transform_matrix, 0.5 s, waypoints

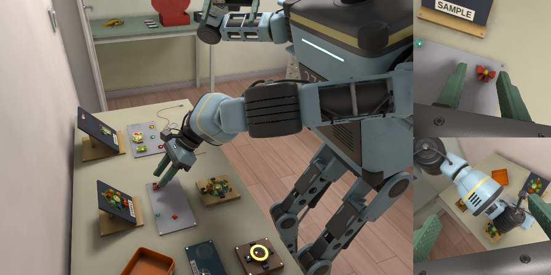R 350 -124 1253, 43 73 -53, 85 -52 -2, 110. L 569 -45 848, 64 8 -77, 13 -99 1, 39. Camera 625 614 1429, -24 -79 -56, -96 29 0
right matrix: 0.291 0.852 0.434 0.350 0.439 -0.523 0.731 -0.124 0.850 -0.022 -0.527 1.253; gripper: 0.110
left matrix: 0.759 0.131 0.638 0.569 0.105 -0.991 0.078 -0.045 0.643 0.008 -0.766 0.848; gripper: 0.039

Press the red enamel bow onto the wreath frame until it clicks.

right matrix: 0.291 0.852 0.434 0.350 0.439 -0.522 0.731 -0.124 0.850 -0.022 -0.527 1.253
left matrix: 0.765 -0.072 0.640 0.584 -0.046 -0.997 -0.057 -0.051 0.642 0.015 -0.767 0.839
